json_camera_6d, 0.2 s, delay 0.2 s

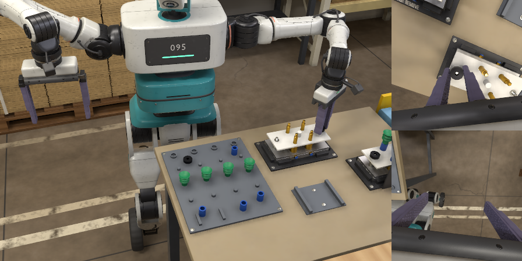R -362 -41 1198, -1 77 64, -99 10 -14, 128. L 411 -10 1457, -1 77 63, -67 47 -58, 29. Base. Camera 991, 1 -77 -64
{"right": {"position": [-0.362, -0.041, 1.198], "rotation": [0.167, 0.630, -0.758, -0.986, 0.098, -0.136], "gripper": 0.128}, "left": {"position": [0.411, -0.010, 1.457], "rotation": [0.744, 0.432, -0.511, -0.669, 0.465, -0.580], "gripper": 0.029}, "base": [0.000, 0.000, 0.000]}

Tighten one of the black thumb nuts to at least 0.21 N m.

{"right": {"position": [-0.362, -0.041, 1.198], "rotation": [0.167, 0.630, -0.758, -0.986, 0.098, -0.136], "gripper": 0.128}, "left": {"position": [0.411, -0.011, 1.458], "rotation": [-0.067, 0.632, -0.772, -0.998, -0.054, 0.042], "gripper": 0.019}, "base": [0.000, 0.000, 0.000]}
